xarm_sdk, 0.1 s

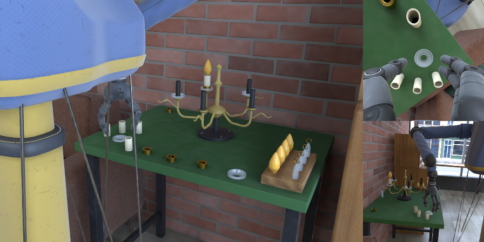R 434 170 58, -1 0 -100, -71 71 0, 80, tips 0 -52 177, 15 51 178, -15 51 178. Base. Camera -544 -728 520, 80 51 -32, 54 -84 2
arm.set_servo_cartesian([434.4, 170.2, 57.9, 179.7, -0.2, -134.9])
arm.set_gripper_position(449)
arm.move_thumb(0.0, -52.0, 176.6)
arm.move_index(15.2, 50.9, 178.3)
arm.move_middle(-15.2, 51.0, 178.0)
base.move(0.0, 0.0, 0.0)

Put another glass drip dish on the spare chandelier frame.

arm.set_servo_cartesian([434.3, 169.5, 42.1, 179.7, -0.2, -134.9])
arm.set_gripper_position(402)
arm.move_thumb(0.0, -47.0, 176.6)
arm.move_index(15.2, 46.1, 178.2)
arm.move_middle(-15.2, 46.0, 178.0)
base.move(-0.2, 0.2, 0.0)
